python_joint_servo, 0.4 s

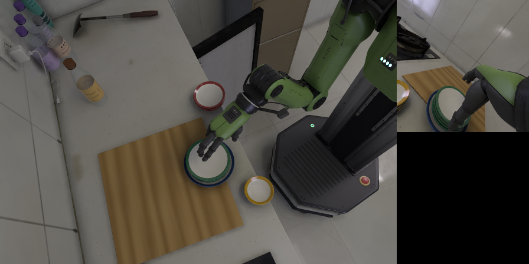R joints 13 -5 132 -87 -6, 529 -128 526, 36 3 -93, 93 7 36, 96, tips 15 -12 123, 24 106 124, 7 106 125, -10 40 66. Torso joints 636. Base. Camera 662 127 1254, -13 -41 -90, -84 53 -11
arm.servo_j([0.228, -0.084, 2.299, -1.517, -0.097])
arm.gripper.move(0.096)
arm.move_thumb(0.015, -0.012, 0.123)
arm.move_index(0.024, 0.106, 0.124)
arm.move_middle(0.007, 0.106, 0.125)
arm.move_ring(-0.010, 0.040, 0.066)
torso.move(0.636)
base.move(0.000, 0.000, 0.000)

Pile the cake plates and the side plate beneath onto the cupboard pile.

arm.servo_j([0.232, -0.084, 2.286, -1.511, -0.096])
base.move(-0.053, 0.000, 0.001)
